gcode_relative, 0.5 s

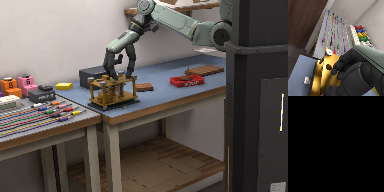R 340 387 114, 0 0 -100, -15 99 0, 28, tips 24 34 148, 31 81 150, 8 82 150, -13 48 80. Base. Camera -1268 537 510, 95 -14 -29, -15 -99 -4

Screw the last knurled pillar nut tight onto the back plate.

G91 G1 X-1.1 Y-33.4 Z-0.5 A0.0 B0.0 C0.0 S33.4
M100 (thumb) -2.6 -3.5 1.0
